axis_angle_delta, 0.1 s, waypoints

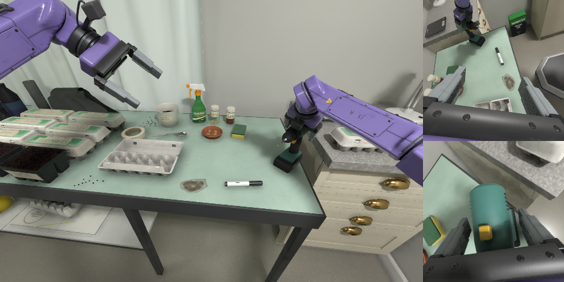R 708 -257 157, 49 -25 -84, -65 -75 -15, 84. L 528 214 359, 9 -75 -65, -86 27 -43, 94. Camera 137 10 491, 81 9 -58, 11 -99 0

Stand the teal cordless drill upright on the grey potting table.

right position: 0.0 0.0 0.0; rotation: 0.54 -0.84 -0.01 0.3; gripper: 4.4
left position: 0.0 0.0 0.0
